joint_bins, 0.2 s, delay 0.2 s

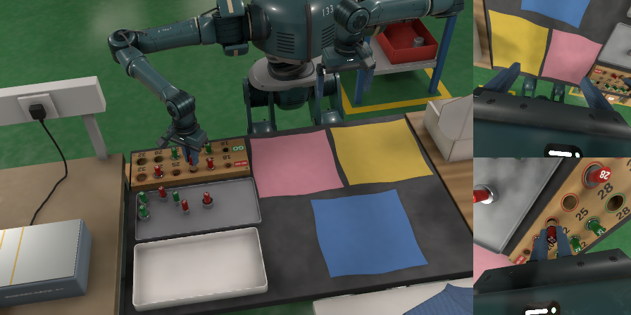R joints 108 88 -117 121 -94 82 -108, 337 -394 71, -1 0 -100, -63 -77 1, 16. L joints 119 17 -91 88 -62 98 -107, 416 23 314, 0 0 -100, 0 -100 0, 110. Torso joints 368. Base. Camera 1358 -334 1097, -70 5 -72, 15 99 -7

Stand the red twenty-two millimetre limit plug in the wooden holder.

127 128 128 127 128 127 127 24 128 128 128 128 128 128 128 255 128 128 128 128
